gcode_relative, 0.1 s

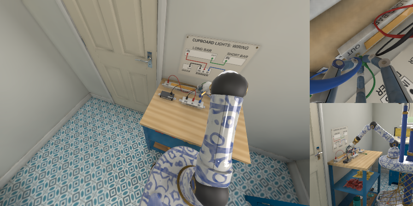R 702 55 55, 57 36 -74, 62 41 67, 6, tips 0 -7 144, 12 5 146, -12 5 145. Base. Camera 9 179 662, 55 22 -80, 37 -93 0

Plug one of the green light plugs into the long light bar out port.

G91 G1 X0.0 Y-0.1 Z-1.5 A0.0 B0.0 C0.0 S0.0
